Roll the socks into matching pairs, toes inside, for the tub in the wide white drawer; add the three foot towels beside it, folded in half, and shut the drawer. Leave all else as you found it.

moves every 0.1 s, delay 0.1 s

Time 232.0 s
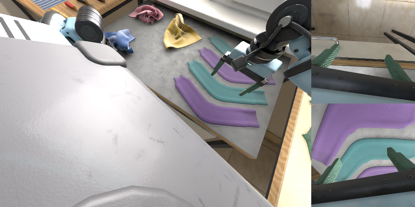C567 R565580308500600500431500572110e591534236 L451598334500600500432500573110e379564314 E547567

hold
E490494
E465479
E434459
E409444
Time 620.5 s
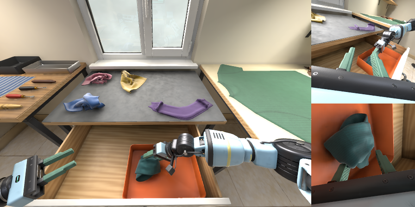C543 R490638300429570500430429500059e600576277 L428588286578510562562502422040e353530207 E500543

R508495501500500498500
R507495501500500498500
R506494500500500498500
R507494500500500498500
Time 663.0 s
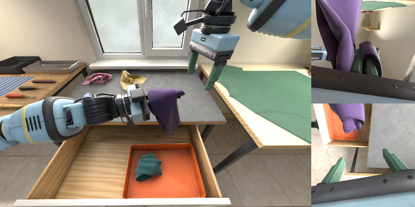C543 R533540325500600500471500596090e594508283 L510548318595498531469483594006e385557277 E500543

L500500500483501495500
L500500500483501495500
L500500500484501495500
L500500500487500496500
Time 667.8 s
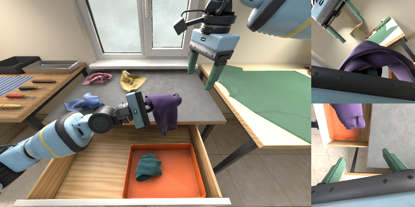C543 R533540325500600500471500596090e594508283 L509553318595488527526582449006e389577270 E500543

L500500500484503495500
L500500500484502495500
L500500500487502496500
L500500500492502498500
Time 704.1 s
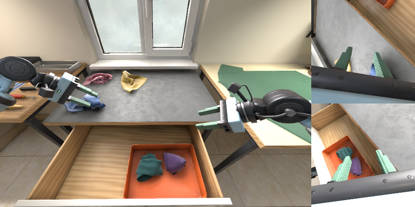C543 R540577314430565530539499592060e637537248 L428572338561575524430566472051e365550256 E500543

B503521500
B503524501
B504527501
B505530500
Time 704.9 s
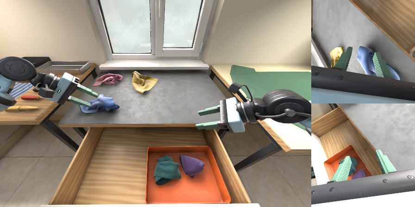C543 R540577314430565530539499592060e637537248 L428572338561575524430566472051e365551256 E500543

B506538500
B506538500
B505537501
B505535501
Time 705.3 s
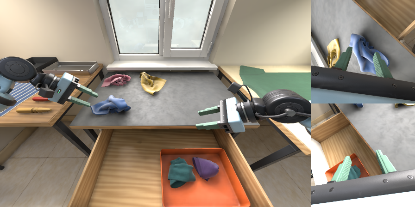C543 R540577314430565530539499592060e635537248 L428572338561575524430566472051e364551257 E500543

B505534501
B505532500
B505529500
B505527500
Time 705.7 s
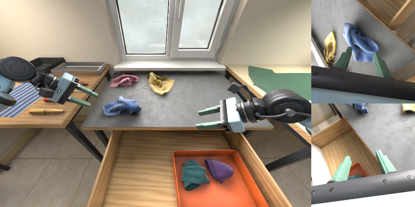C543 R540577314430565530539499592060e637537248 L428572338562575524430566472051e366551256 E500543

B504524500
B503520500
B502516501
B502512501
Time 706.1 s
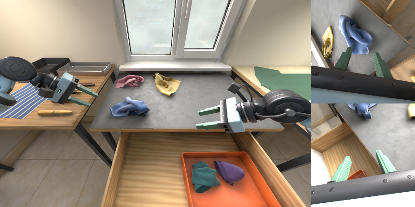C543 R540577314430565530539499592060e637537248 L428572338562575524430566472051e365551256 E500543

B501507500
B500503500
hold
hold
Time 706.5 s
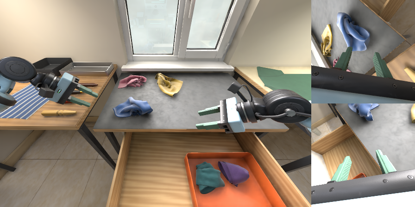C543 R540577314430565530539499592060e637537248 L428572338562575524430566472051e366551256 E500543

hold
hold
L502502500501499502500
L504504500503499505500
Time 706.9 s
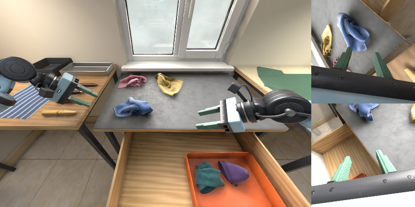C543 R540577314430565530539499592060e637537248 L428572338561575524430566472051e366551256 E500543

L506507500505498507500
L507509500506497509500
L508511500507496512500
L509512500508496513497
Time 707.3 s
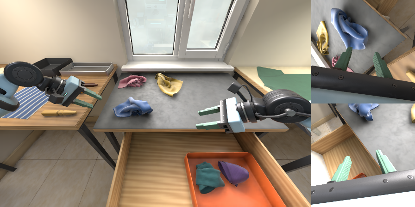C543 R540577314430565530539499592060e637537248 L431576338548581534422557474051e366550256 E500543

L510512500508496513500
L510511500508496513500
L509511500508496513500
L509511500508496513497
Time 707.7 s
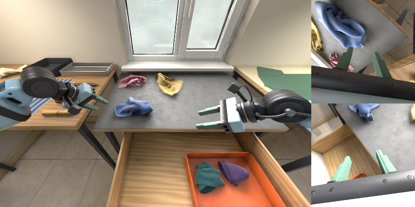C543 R540577314430565530539499592060e637537248 L435581338531584545414545475048e367551258 E500543

L510511500508496513500
L509510500508496513500
L509510500508496513500
L509511499507496513497e514503516
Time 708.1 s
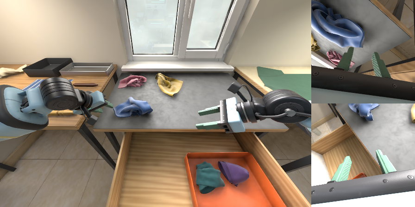C543 R540577314430565530539499592060e637537248 L439586338508581558408528473045e372554265 E500543

L510511499508496513500
L510509500508496512500
L509509500507496512500
L507508500506496511500
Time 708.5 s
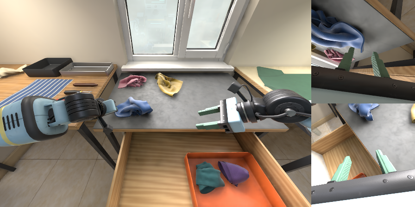C543 R540577314430565530539499592060e637537248 L443590338492575565406516470042e377555270 E500543

L506506499505497508500
L504504499504498506497
hold
hold
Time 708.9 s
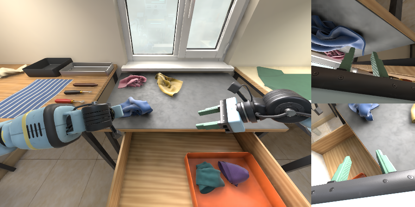C543 R540577314430565530539499592060e637537248 L445592338480569570406507467039e384558275 E500543

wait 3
L500501501
L500503503
L499504504
L499504504
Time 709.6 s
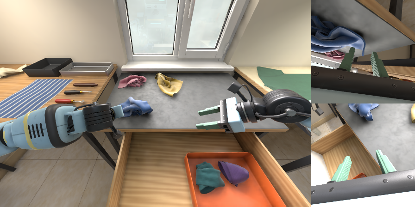C543 R540577314430565530539499592060e637537248 L445593339480569570406507467039e384559275 E500543

L499504503
L499504503
L499504504
L499504504500500500497
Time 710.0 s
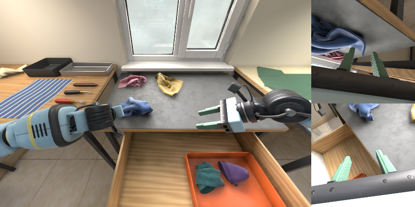C543 R540577314430565530539499592060e637537248 L445595340480569570406507467039e384559275 E500543

L499504504500500500497
L499504504
L499504504
L499504503
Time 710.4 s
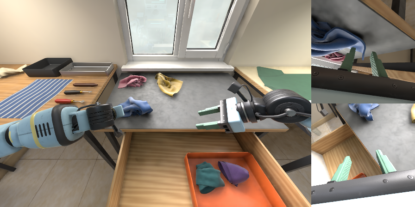C543 R540577314430565530539499592060e637537248 L444596342480569570406507467036e384560275 E500543

L499504503
L499504504
L499503504
L499503504e500497501
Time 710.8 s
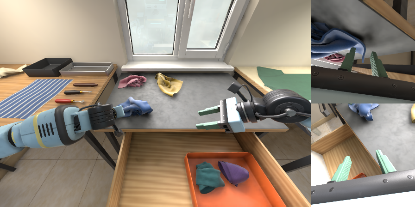C543 R540577314430565530539499592060e637537248 L444598344480569570406507467036e384561275 E500543

L499504504
L498504504
L498504504
L499504504
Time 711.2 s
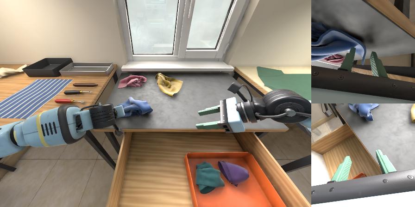C543 R540577314430565530539499592060e637537248 L443600346480569570406507467036e384560275 E500543

L499504504500501500500
L499503503
hold
hold
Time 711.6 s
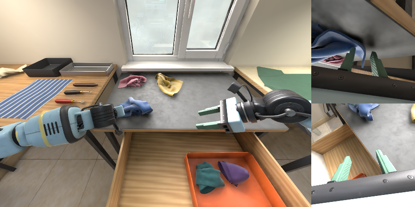C543 R540577314430565530539499592060e637537248 L443602347481569570406507468036e385561275 E500543

L500500500500500500486
hold
hold
hold
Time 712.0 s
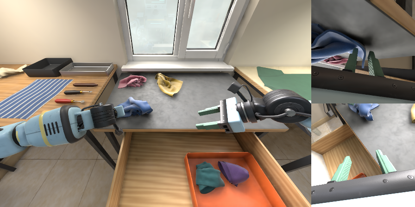C543 R540577314430565530539499592060e637537248 L443602347481569570406507468022e385561275 E500543

L500500500500500500478
hold
hold
hold
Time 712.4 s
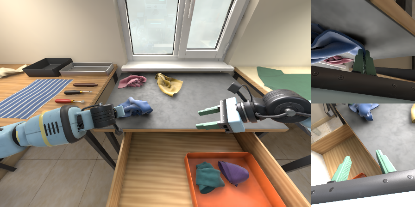C543 R540577314430565530539499592060e637537248 L443602347481569570406507468003e385561275 E500543

hold
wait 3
L501496500499498499500
L501491500499497498500
L502485501498495496500
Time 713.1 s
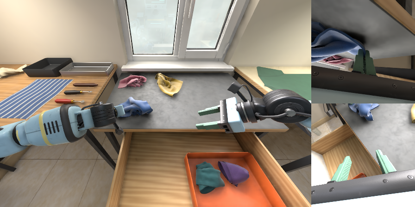C543 R540577314430565530539499592060e637537248 L443600347481570569406508466002e385561275 E500543

L503481501497493494500
L503477500497492493500
L504475499497492493500e505488507
L504474499496491493500
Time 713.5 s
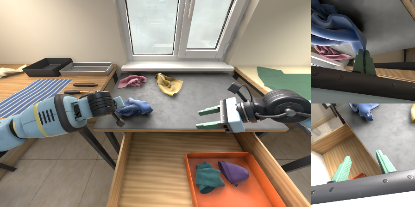C543 R540577314430565530539499592060e637537248 L444592347481574564411514457002e386558277 E500543

L504475499496491493500
L505475499496491493500
L505475499496491493500
L505474498497492493500
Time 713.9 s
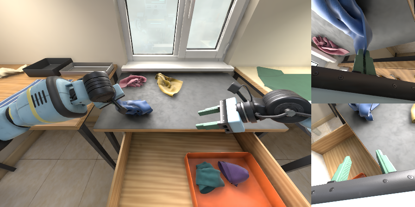C543 R540577314430565530539499592060e637537248 L446580347481580557419521444002e390554281 E500543

L504474498497493494500e506487506
L504473497497493495500e505484506
L505473496497493494500e506482506
L505473495497493494500e503475504
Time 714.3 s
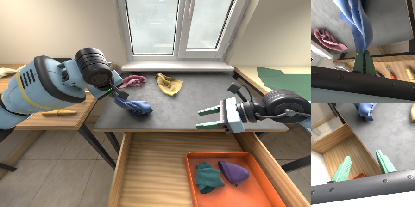C543 R540577314430565530539499592060e637537248 L449567345483585551429525434002e393546284 E500543

L505472494497494495500e501468502
L505473492497494495500e501469501
L505473492497493494500e502471500
L504475492497493494500e500475498
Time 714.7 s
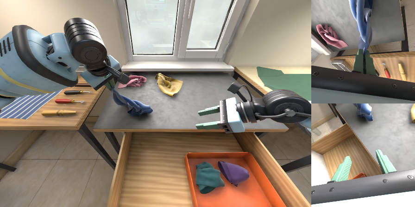C543 R540577314430565530539499592060e637537248 L451556342485587546437528428002e394536285 E500543

L505476491497493494500e501477498
L505479490497493494500e502477498
L505480489497493494500e501478496
L505482488498494495500e498479494
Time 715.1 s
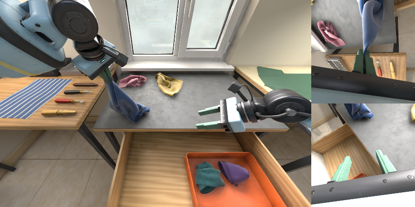C543 R540577314430565530539499592060e637537248 L453545337490591540448530420002e395523283 E500543

L504485486497494495500e497480493
L504485483497493494500e495480491
L503486479497493494500e495482491
L503487476497494495500e495487492
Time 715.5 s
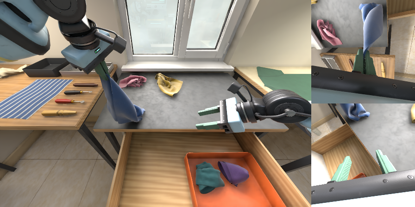C543 R540577314430565530539499592060e637537248 L455540331493593537458531415002e394516281 E500543

L503488474497494495500e494492493
L503490474497494495500e494495494
L502492476497495495500
L501494481498496496500
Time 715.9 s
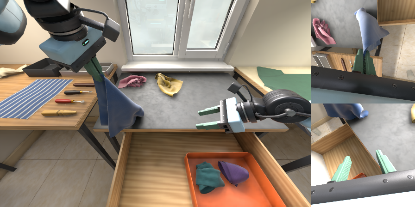C543 R540577314430565530539499592060e637537248 L456535320497594533467530410002e391512278 E500543

L501496487499497498500
L501498493499498499500
hold
hold
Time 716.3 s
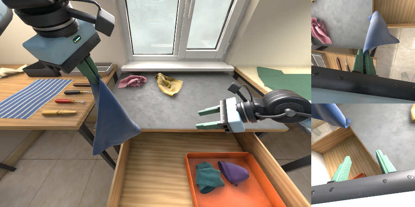C543 R540577314430565530539499592060e637537248 L457533315499595531471530409002e390511276 E500543

hold
B499499500
B496494500
B492486499
